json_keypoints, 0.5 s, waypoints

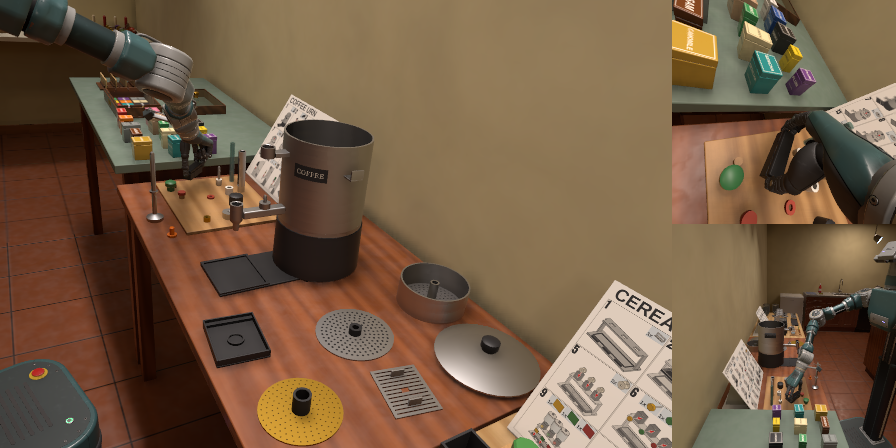R 608 57 72, 0 0 -100, 84 55 0, 74, tips 15 4 125, 24 93 126, 7 93 125, -10 40 61, -21 40 55. Base. Camera -172 -1206 656, 68 58 -45, 69 -71 12
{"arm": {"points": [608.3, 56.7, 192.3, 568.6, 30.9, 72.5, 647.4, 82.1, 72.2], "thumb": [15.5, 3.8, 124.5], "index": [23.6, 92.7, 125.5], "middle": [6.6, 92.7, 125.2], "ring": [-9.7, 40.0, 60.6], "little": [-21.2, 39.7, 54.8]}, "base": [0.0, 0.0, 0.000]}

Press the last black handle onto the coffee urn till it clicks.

{"arm": {"points": [603.1, -21.2, 280.4, 566.3, -38.8, 160.6, 638.5, -3.8, 160.2], "thumb": [17.0, 36.7, 120.4], "index": [22.6, 77.3, 125.7], "middle": [6.3, 75.2, 123.2], "ring": [-9.7, 41.4, 56.5], "little": [-21.3, 40.8, 52.5]}, "base": [0.0, -0.1, 0.000]}
